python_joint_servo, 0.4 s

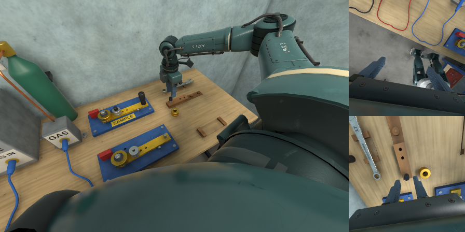R joints 96 62 -110 93 -88 76 -49, 475 -367 90, 0 -1 -100, -98 18 0, 34. L joints 20 114 10 131 -52 96 -139, 259 327 326, 0 0 -100, 0 -100 0, 110. Torso joints 435. Base. Head -41 50. Camera 87 -50 508, 49 -42 -77, -66 -76 0
right.servo_j([1.681, 1.078, -1.915, 1.616, -1.536, 1.327, -0.862])
right.gripper.move(0.034)
left.servo_j([0.341, 1.989, 0.179, 2.290, -0.916, 1.680, -2.418])
left.gripper.move(0.110)
torso.move(0.435)
base.move(0.000, 0.000, 0.000)
head.move(-0.715, 0.873)

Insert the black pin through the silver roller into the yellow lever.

right.servo_j([1.645, 1.062, -1.922, 1.602, -1.551, 1.290, -0.856])
